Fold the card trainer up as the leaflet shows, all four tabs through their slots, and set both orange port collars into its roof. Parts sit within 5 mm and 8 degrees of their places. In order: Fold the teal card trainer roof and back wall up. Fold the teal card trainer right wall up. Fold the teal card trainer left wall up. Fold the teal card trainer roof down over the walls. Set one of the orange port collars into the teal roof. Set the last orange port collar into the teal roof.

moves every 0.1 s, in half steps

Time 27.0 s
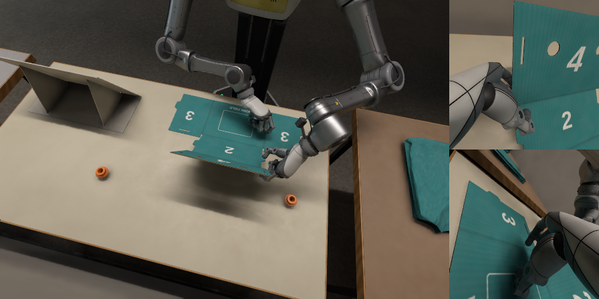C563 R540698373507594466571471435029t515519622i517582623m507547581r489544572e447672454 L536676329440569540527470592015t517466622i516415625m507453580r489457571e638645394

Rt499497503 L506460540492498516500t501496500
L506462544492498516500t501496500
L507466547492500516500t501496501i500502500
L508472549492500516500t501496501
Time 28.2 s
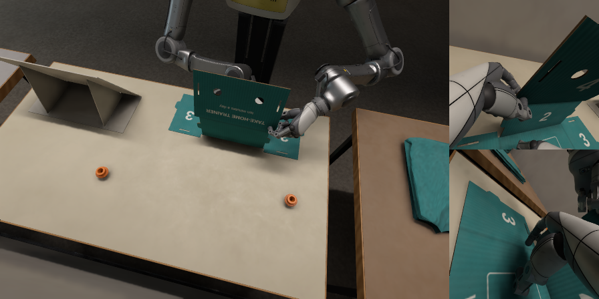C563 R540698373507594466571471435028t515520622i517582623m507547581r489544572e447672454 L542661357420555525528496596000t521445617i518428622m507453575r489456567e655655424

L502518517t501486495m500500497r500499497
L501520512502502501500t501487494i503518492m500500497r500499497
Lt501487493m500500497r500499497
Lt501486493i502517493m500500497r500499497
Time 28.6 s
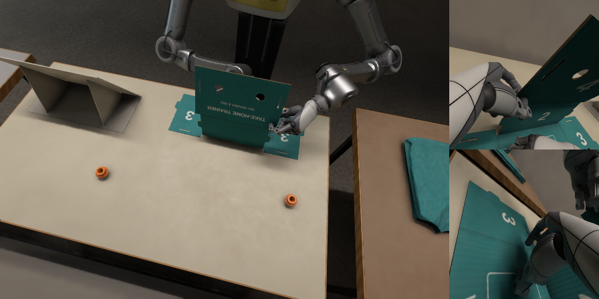C563 R540698373507594465571471436028t515520622i517582623m507547581r489544572e447671454 L542661359419553524528499596000t521444619i519428622m507453571r489455563e656656428

Lt501486492m500499498
R499526497 Lt501486493r500499498
R499522497 L497518501t501486493m500498499r500499499
R499514497 Lt501486493
R499496497 Lt501486493
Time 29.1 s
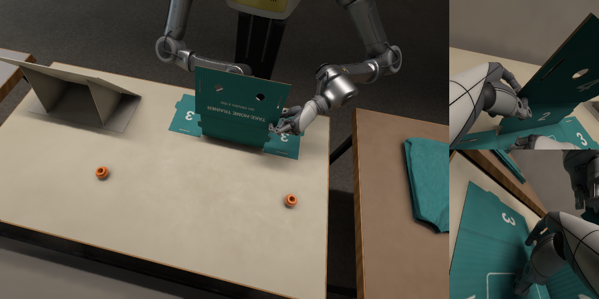C563 R540698373507594466571471435028t515520622i517582623m507547581r489544572e447672454 L542661359418553524528499596000t521444619i519428621m507451568r489454560e655656428

R494478503 L499518502t501486493
R467472528 Lt501486493
R436474556499502497500t500501498 Lt501486492
R411482561505506498500t501502497e418484556 Lt501486492
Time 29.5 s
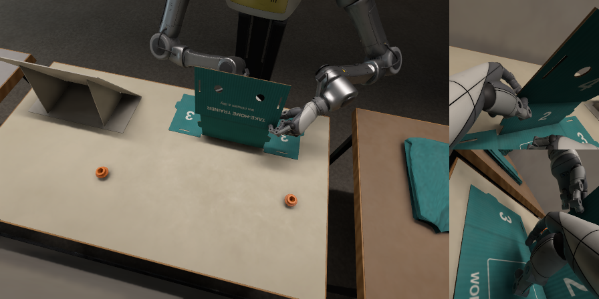C563 R533694378508593465570470435031t514518625i517582623m507547581r489544572e440671459 L542662358419553525528499596000t521444619i519428621m507451568r489454560e655657428

R400488547510508498500 Lt501486492
R394494532514510499500 Lt501486492
R390498523516510500500 Lt501486492
R388498519516510500500 Lt501486492
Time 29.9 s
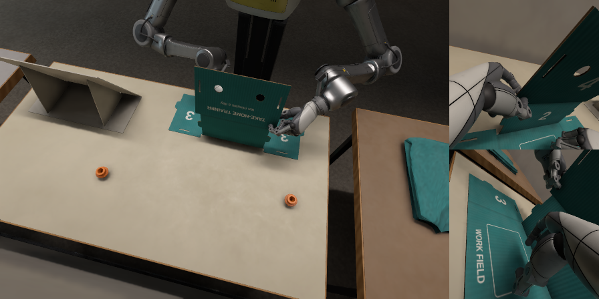C563 R512692386507596472565475428029t515519622i517582623m507547581r489544572e423665469 L542662359419553525528499596000t521444619i519429621m507451568r489454560e656656428

R390498519516512500500 Lt501486492
R390498519514512499500 Lt501486492
R390498519514512499500 Lt501486492
R389500518516510500500 Lt501486492
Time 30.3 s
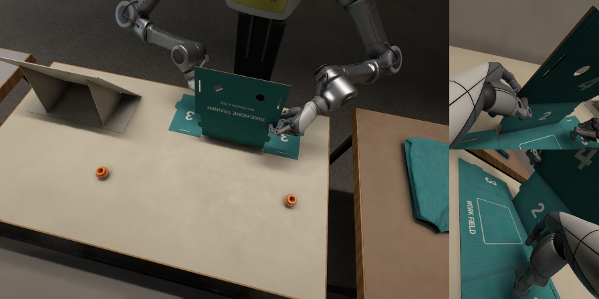C563 R487692391506598483558483420029t515519622i517582623m507547581r489544572e407654479 L542662359419553525528499596000t521444619i519429621m507451568r489454560e656656428

R391500512516510500500e434422530 Lt501486492
R391500492512508499500e441420516 Lt501486492
R395502471509506500500 Lt501486492
R405504449504504500500 Lt501486492
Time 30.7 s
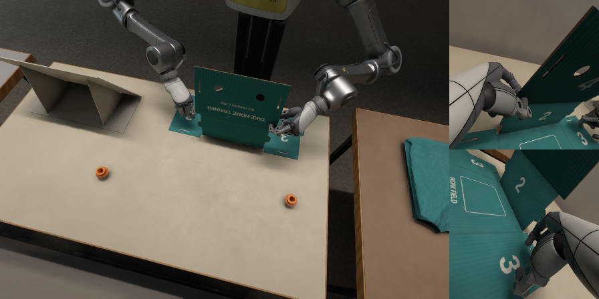C563 R465693388506599491554489416029t515519622i517582623m507547581r489544572e395638483 L542662359419553525528499596000t521444619i519429621m507451568r489454560e656657428

R413506438 Lt501486492
R425506437 Lt501486493
R438504446 Lt501486493
R464500470 Lt501486492
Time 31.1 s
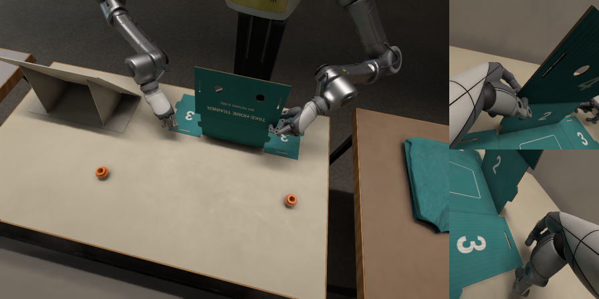C563 R450694375506599491553489416029t515519622i517582623m507547581r489544572e392629477 L542662359419553525528499596000t521444619i519429621m507451568r489454560e656656428

R487498491 Lt501486492
Lt501486492
Lt501486492
Lt501486492
R502500501 Lt501486492
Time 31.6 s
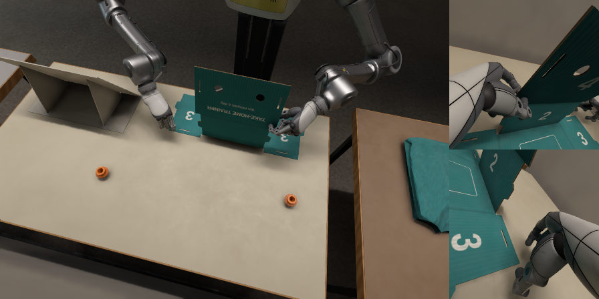C563 R449694375506599491553489416029t515519622i517582623m507547581r489544572e392628476 L542662359419553525528499596000t521444619i519429621m507451568r489454560e656656428

R504502500 Lt501486493
R504502500 Lt501486493
Lt501486492
Lt501486492
Lt501486492
Lt501486492
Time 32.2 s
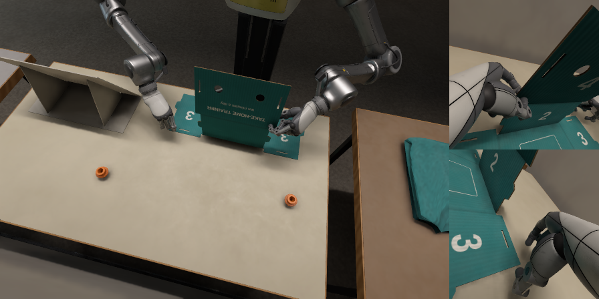C563 R450694375506599491553489416029t515519622i517582623m507547581r489544572e392629476 L542662359419553525528499596000t521444619i519429621m507451568r489454560e656656428

R500508504 L498512504t501486492
R501524512500502500500 L498516504t501486492
R501532514500504500500 L498518504t501486492
R505528507 Lt501486492
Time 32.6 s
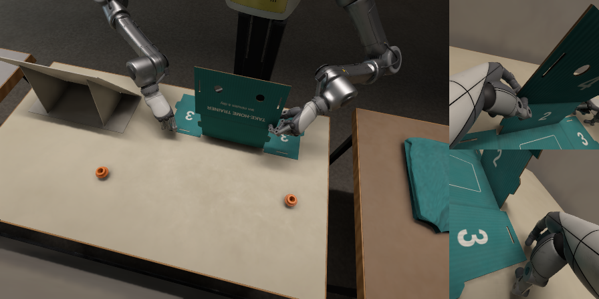C563 R450699377506599491552489415029t515519622i517582623m507547581r489544572e393631477 L542662359419553524528499596000t521444619i519429621m507451568r489454560e656657428

R509518500 Lt501486492
R516510495 Lt501486492
R518504496 Lt501486493
R521502495 Lt501486493
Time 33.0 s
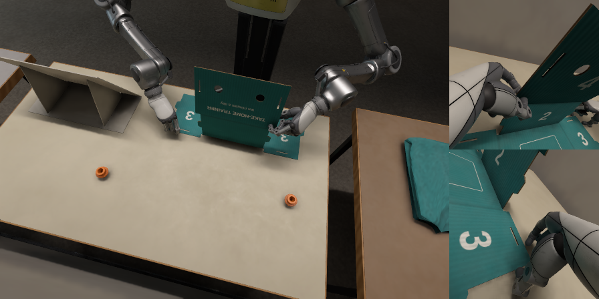C563 R453700376506599491552489415029t515519622i517582623m507547581r489544572e395635477 L542662359419553524528499596000t521444618i519429621m507451568r489454560e656657428

R520498497t500501501 Lt501486493
R514490499 Lt501486492
R511482501 Lt501486492
R507470499t501507500 Lt501486492
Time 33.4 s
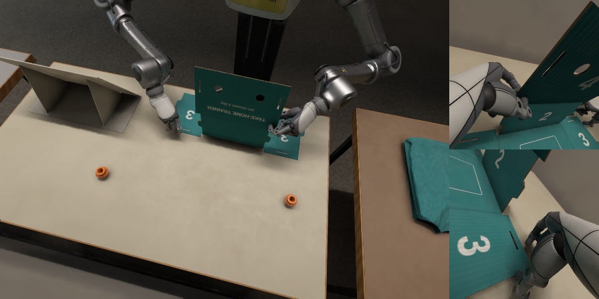C563 R454698376505599491552490415034t514514623i517582623m507547581r489544572e395635476 L542663359419553524528499596000t521444618i519429621m507451568r489454560e656657428

R510464498501500498500t502508499 Lt501486493
R511458497504502493500t502509499 Lt501486493
R514456494510504485500t502511498 Lt501486493
R515450492516504479500 Lt501486492
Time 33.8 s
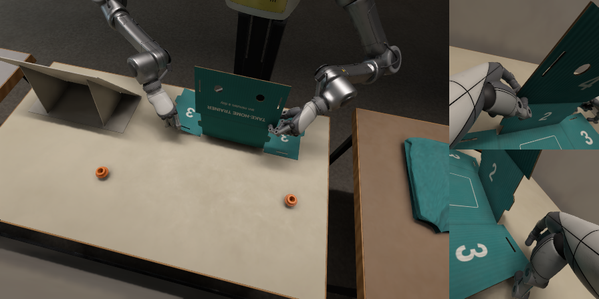C563 R456690375511599496550490414033t514515623i517582623m507547581r489544572e393630474 L542662359419553524528499596000t521444619i519429621m507451568r489454560e656657428

R521448491519504474500t502512498 Lt501486492
R524450488520506472500t502513498 Lt501486492
R527454487520508470500t502513498 L499514502t501486493
R530460486519508469500t502513498 Lt501486493
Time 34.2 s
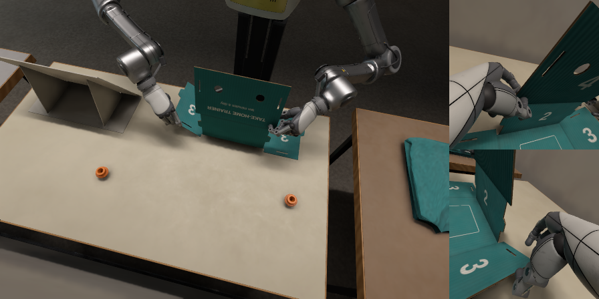C563 R460680374530595508545493411029t515519621i517582623m507547581r489544572e391622469 L542662359419553524528499596000t521444619i519429621m507451568r489454560e656657428

R530466486519506469500t502512499 L498514499t501486493
R532472487519506469500 Lt501486492
R531476485517508468500 L498514499t501486492
R529478484516508470500t501504500 L498514499t501486492
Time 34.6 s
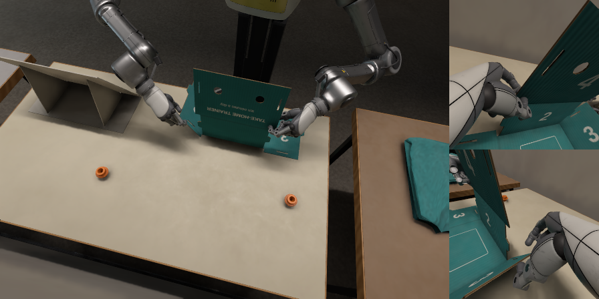C563 R467674371551584518540496408020t516528621i517582623m507547581r489544572e393621464 L542663358419553525528499596000t521444618i519429621m507451568r489454560e655657428

R525480484516508470500t500500501 Lt501486493
R520484484516508470500t500498501e512512482 Lt501486493
R519488485516508470500t500497501 Lt501486493
R517492484514508469500t500497500 Lt501486492
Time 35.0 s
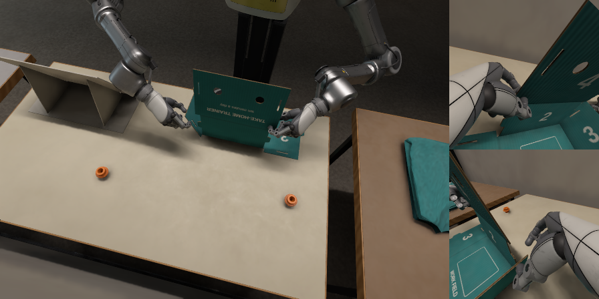C563 R472671368568569524534499406023t515525622i517582623m507547581r489544572e395624461 L542662358419553525528499596000t521444619i519429621m507451568r489454560e655656427

R520496488511506474500t500497500 Lt501486492
R524498490506504485500t500497500 Lt501486492
R526498494t500497500 Lt501486493
R523500494 Lt501486493
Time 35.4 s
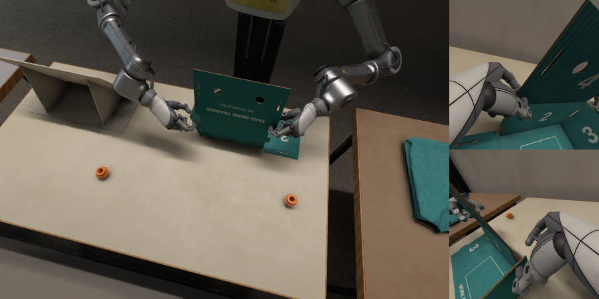C563 R476670366575561525532499405028t515520622i517582623m507547581r489544572e398628459 L542662358419553525528499596000t521444619i519429621m507451568r489454560e655656427

R517500498 Lt501486493
R510500498 Lt501486492
R506500501 Lt501486492
Lt501486492
Rt501504501 Lt501486493
Rt501505501 Lt501486493
Lt501486493
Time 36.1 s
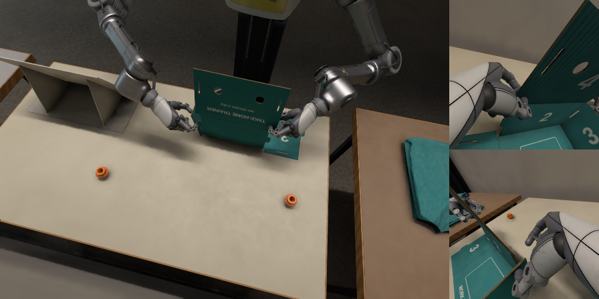C563 R477670366575561525532499405031t514517623i517582623m507547581r489544572e398628458 L542663358419553525528499596000t521444619i519429621m507451568r489454560e655656427

Rt501506500 L499516506t501486492
L499518506t501486492
Rt501507499 L500518509t501486492
L501518512t501486493
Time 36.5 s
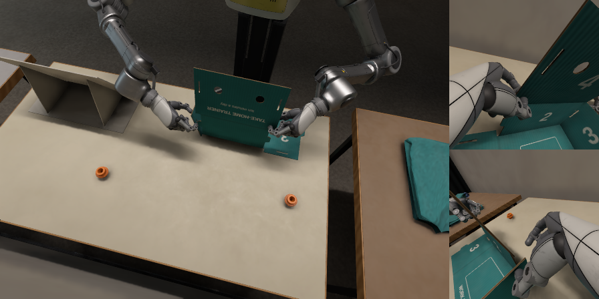C563 R477670366575561525532499405031t514517622i517582623m507547581r489544572e398628458 L542663358419553524528499596000t521444618i519428621m507451568r489454560e655657428

Rt502508499 L501516512t501486493
L501516512t501487493
L501516512t501486493
L502516513t501486493
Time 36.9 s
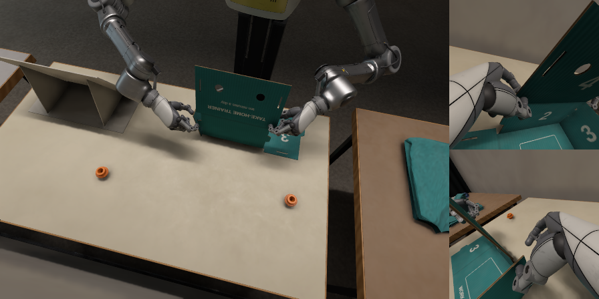C563 R478670366575561525532499405025t515524622i517582623m507547581r489544572e398628458 L542663359419553524528499596000t521443619i519428621m507451568r489454560e656657429

Rt500501500 L501516514t501486493
R504498502t500500501 L501516514t501487493
Rt500499500 Lt501487492
R504498500t500499500 Lt501487492
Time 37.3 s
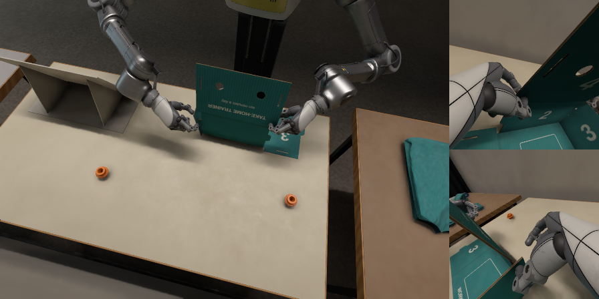C563 R478670366575561525532499405026t515522622i517582623m507547581r489544572e398628458 L543663361419553524528499596000t521443619i519427621m507451568r489454560e656657430

Rt500499500 Lt501487492
Rt500499500 Lt501487493
Rt500499500 L499514506t501487493
Rt500499500 Lt501487493
R506500501t500499500 Lt501487492
R514498499 L498514504t501487492
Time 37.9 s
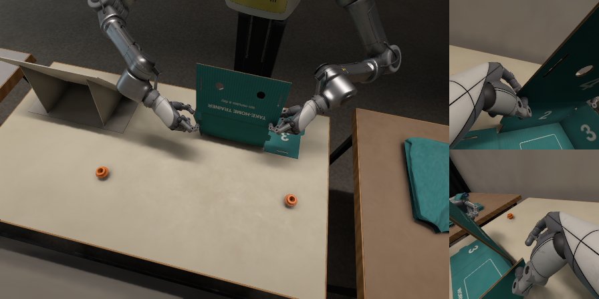C563 R479670365575561525532499405029t515519622i517582623m507547581r489544572e399628457 L543663361419553524528499596000t521443619i519427621m507451568r489454560e656657430

R524498497 L497514501t501487493
R528498494 L497514501t501487493
R526500494 L497514501t501487493
R521502495 Lt501487493
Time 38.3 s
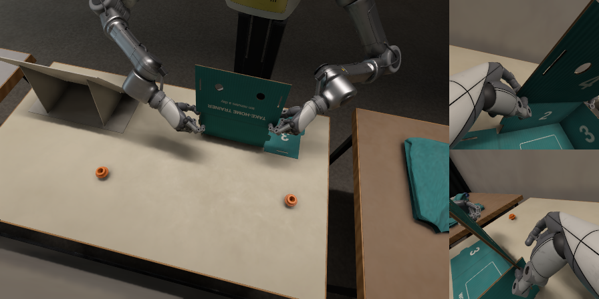C563 R484670364575561525532499405030t514518622i517582623m507547581r489544572e400629455 L542663360419553524528499596000t521443618i519428621m507451568r489454560e656657430

R513502498 L499514502t501487493
R510502498 Lt501487493
R509502500t501505501 Lt501487493
Lt501487493
Rt501507501 Lt501487493
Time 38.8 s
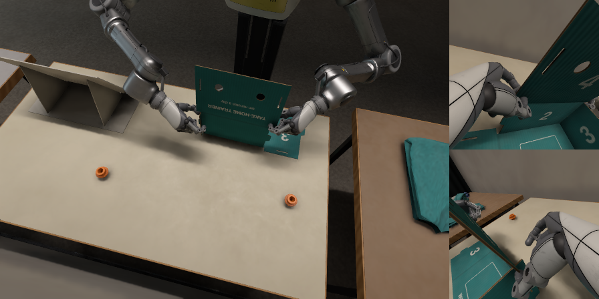C563 R484670364575561525532500405033t514516622i517582623m507547581r489544572e401629454 L542663360419553524528499596000t521443618i519428621m507451568r489454560e656657430

R507500504503502506500t501504500i500497500 Lt501487493
R503498506513500518500t500503500i500495500 Lt501487493
R500494509520500526500e491442470 Lt501487493
R494490511522500530500i500495500e493436467 Lt501487493
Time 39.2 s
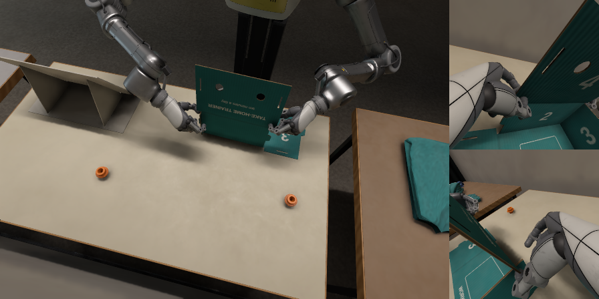C563 R484670365568567531532510406029t514517622i517577623m507547581r489544572e400623450 L542663360419553525528499596000t521443618i519428621m507451568r489454560e656657430

R489486512519504533500t500504500i500498500m500500499r500500499 Lt501487493
R489474517513508532500t501508499i501495498m500500497r500500498 Lt501487493
R491466518501514528500t501509499i501495498m500500496r500500497 Lt501487493
R495464518488520518500t501508499i501494499r500500497 Lt501487493
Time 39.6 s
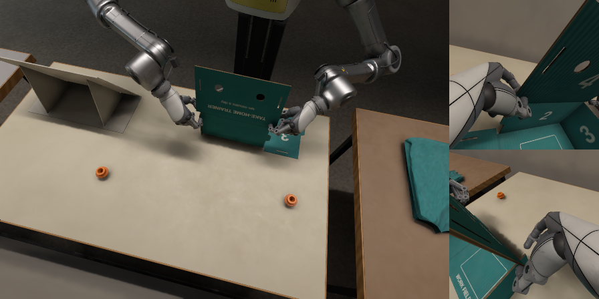C563 R482666368555577533523525406020t515524622i518572622m507547578r489544570e397611448 L542663360419553525528499596000t521443618i519428621m507451568r489454560e656657429

R499470515479524509500t501507499i501494499m500500497r500500497 Lt501487493
R501480512474524502500t500508499i501493499m500500497r500501497 Lt501487493
R503488511471522496500t500500501i499505502m500500502r500500504 Lt501487493
R504492509470522493500m500500502 Lt501487493
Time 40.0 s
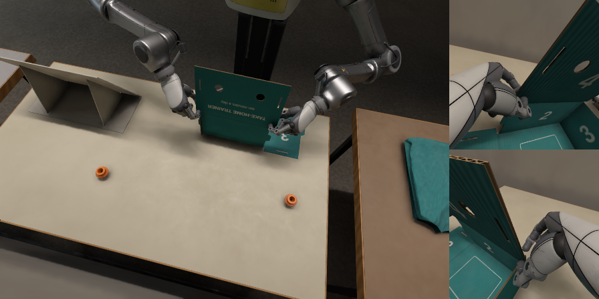C563 R482661370555583510506508400010t516530621i519567622m507547575r489544567e394616458 L542663360419553525528499596000t521443618i519428621m507451568r489454560e656657429

R504494509471522491500m500500502 Lt501487493
R505496507468518488500m500500503r500500501 Lt501487493
R508500506468514483500 Lt501487493
R509504505467510480500 Lt501487493
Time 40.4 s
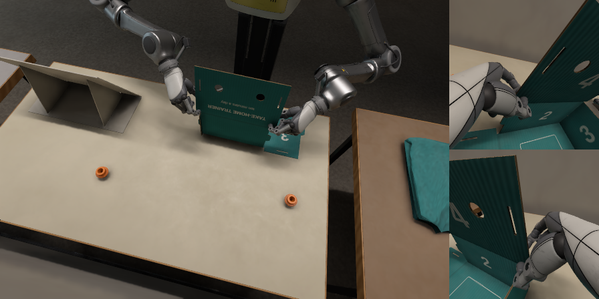C563 R483660370562577485492487401016t516528622i518574624m507547579r489544572e396633470 L542663360419553525528499596000t521443618i519428621m507451568r489454560e656657429

R509504505467506480500m500500501 Lt501487493
R509506505467506480500 Lt501487493
R507506504474506481500 Lt501487493
Lt501487493
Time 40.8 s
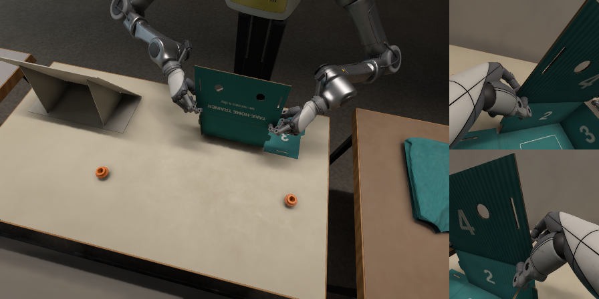C563 R485660370569565469486469406016t516528622i518574624m507547580r489544572e404651482 L542663360419553525528499596000t521443618i519428621m507451568r489454560e656657429

Lt501487493
R500504500498500499500 Lt501487493
Lt501487493
Lt501487493
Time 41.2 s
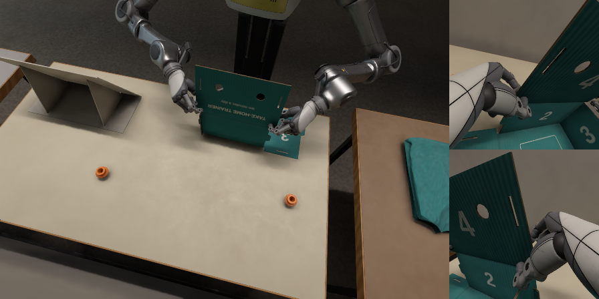C563 R485660370571562465485466407016t516528622i518574624m507547580r489544572e406653483 L542663360419553525528499596000t521443618i519428621m507451568r489454560e656657429

Rt500503500i500497500 L499510502t501493496i501510497
Rt501505500i501495500 L498508499t500499500i500501500
Rt501505500 L498506499t500501500i500499500
Rt501505500i501495500 L498502499
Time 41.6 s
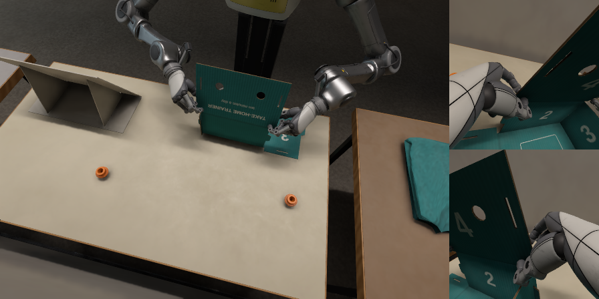C563 R485660370571562465485466407010t517532622i518570624m507547580r489544572e406654484 L542664360419553525528498596000t521445619i519427621m507451568r489454560e656657429

Rt501505500i500495500 L499498502t500500499i500499500
Rt501505500i500495500 L501496503t500501500i500499500
Rt500501500i500495500 L520496497498500499500t499504500i499496500
Rt500499500i501495500 L560500485497502496500t497516503i498490503m500501505r500502505
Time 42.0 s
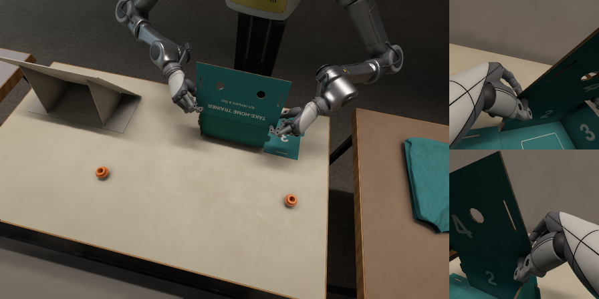C563 R485660370571561465485466407002t517537622i519563624m507547580r489544572e406654484 L545663359419553526529497596000t520448619i519424622m507451568r489454560e657656429

Ri501495500 L582506478491508491500t496523502i498487507m500502508
Rt500499500i501495500 L565512480483514484500t496526502i499489509m500502508r500501507
Ri500495500 L538518484477520479500t497520501i499492508m500500506r500501506
Rt500503499i500498499 L524520485476522476500i499497504m500500504r500501505
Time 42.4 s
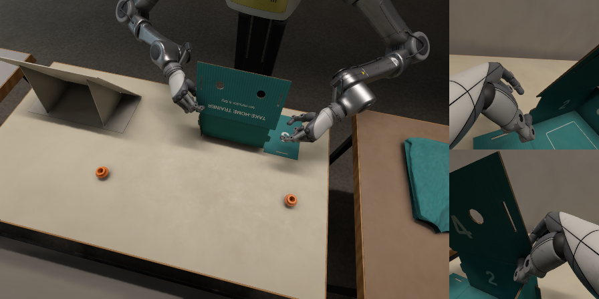C563 R485660370571562465485466407000t517536622i520557624m507547580r489544572e406654484 L557667355429566527539505592030t515477622i517409632m507453578r489456569e667641426

Rt501510497i501493495m500500498r500500498 L521518486476520473500i499500500m500500503r500501503
Rt500502500i500498500m499500500r500499500 L523518487476520473500t500502500i500502498
Rt500502500i500498500r500499500 L523520487475520475500i500502498r500500501
Rt501510497i502491496m500500498r500500498 L523520487476520476500t500501500i500502498
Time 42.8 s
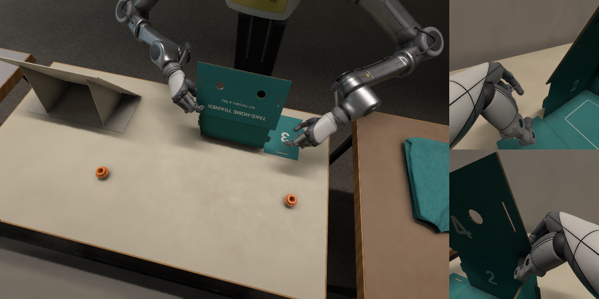C563 R485660370571562465485466407000t518538622i520555623m506547580r489543571e406654484 L563672352446581523553512584031t515480622i516411631m507453580r489457571e670633421

Rt502518492i504484489m501500496r500500497 L522520489476520476500i500502497
Rt502520491i504483488r500500497 L522520489476520476500i500502497
Rt502521491i503482488m500500497r500500497 L522520489475520475500i500502497
Rt502521491m500500497r500500497 L521522491476520473500i500502498
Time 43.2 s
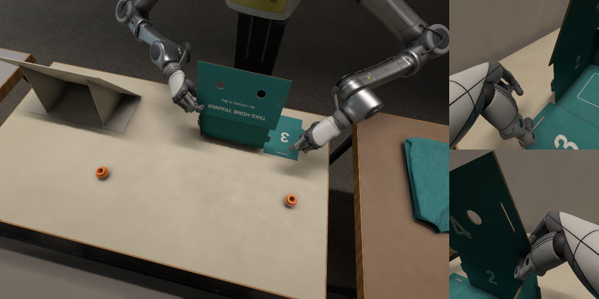C563 R485660370571562465485466407000t518540622i520553622m507548576r489543567e406654484 L568677348464592514567515573030t515480622i516414627m507453580r489457571e670628417

Rt502521491m500500497r500500497 L522520489475522475500i500502498
Rt502521491m500500497r500501497 L522520489476522476500i500503497
R499500502t502521490m500500497r500501497 L521524491476520476500
R499504502t502521490m500500497r500501497 L521528491476520476500i500502499
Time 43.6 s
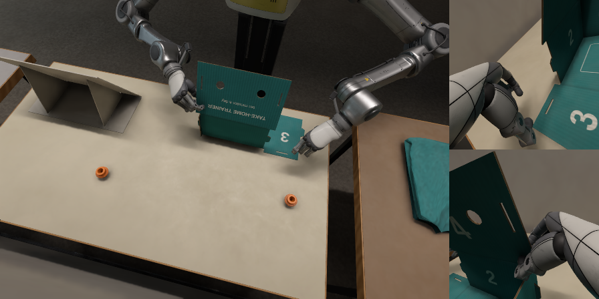C563 R485660370571562465484466407000t518540622i520553622m507548572r489544563e406654484 L573682346480598504578514561029t515480622i516417624m507453580r489457571e670625415

R500510504t502521490m500500497r500501498 L517540493479516480500
R500512504t502521490m500500497 L508558498487510486500i500501500
R499514502t502521491m500501498r500502499 L500560500493506492500
R500514500t502521491 L497536501
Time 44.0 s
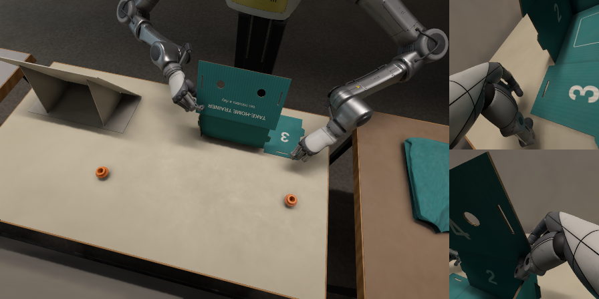C563 R485661370571561465485465408000t518540622i520554622m507548568r489546561e407654484 L575694344491599495585511552028t515480622i516418624m507453580r489457571e668630415

Rt502521491m500501499 L497510501
Rt502521491
Rt502521491
Rt502520491
Rt502520491
Rt502521491 L497496501
Rt502521491
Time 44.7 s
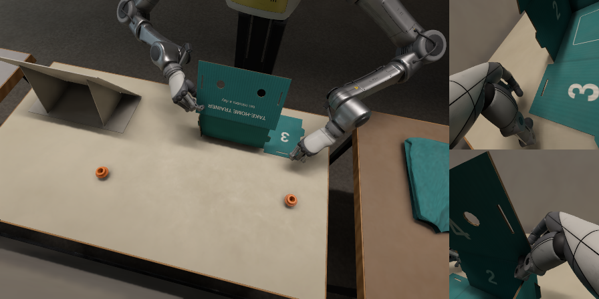C563 R485661370571561465484465408000t518540622i520554622m507549568r489546561e407654484 L575694344491599494585510552028t515480622i516418624m507453580r489457571e667631415

Rt502521491
Rt502520491
Rt502520491
Rt502520491 L499500502
R499514502t502521491 L496512503
R499516502t502521491 L491528504
